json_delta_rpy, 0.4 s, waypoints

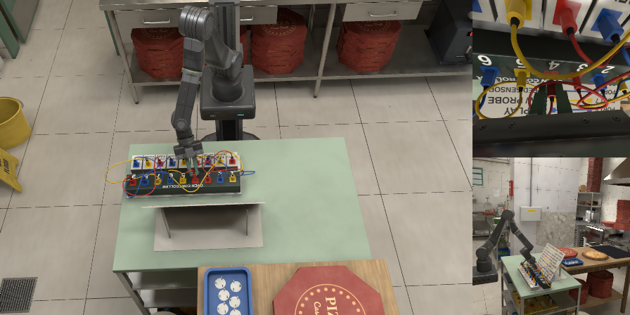R 532 -143 102, 58 16 -80, -27 96 0, 13. Base. Camera 1490 17 1536, -58 1 -81, 3 100 -1

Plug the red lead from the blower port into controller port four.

{"arm": {"position": {"x": 6.1, "y": 1.8, "z": -4.0}, "grip": 0.00}, "base": {"forward": 0.0, "left": -0.1, "turn_left": 0.0}}
